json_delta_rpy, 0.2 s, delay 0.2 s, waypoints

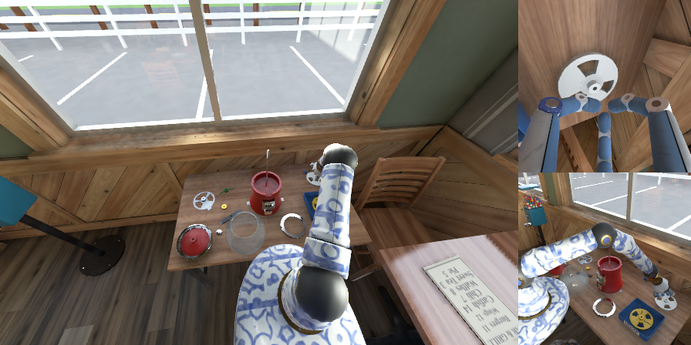R 679 -308 78, 48 -24 -84, 75 -39 54, 12, tips 0 -15 132, 12 7 132, -12 7 132. Base. Head -7 49. Camera 18 141 883, 66 -8 -75, -12 -99 0

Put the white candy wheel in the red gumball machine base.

{"arm": {"position": {"x": 0.0, "y": 0.0, "z": -8.0}, "rotation": {"roll": 0.0, "pitch": -0.2, "yaw": -0.1}, "grip": 0.07, "thumb": {"thumb_x": 0.0, "thumb_y": 0.7, "thumb_z": 0.3}, "index": {"index_x": -4.4, "index_y": -2.5, "index_z": 0.6}, "middle": {"middle_x": 4.3, "middle_y": -2.5, "middle_z": 0.6}}, "base": {"forward": 0.1, "left": 0.1, "turn_left": -0.1}}
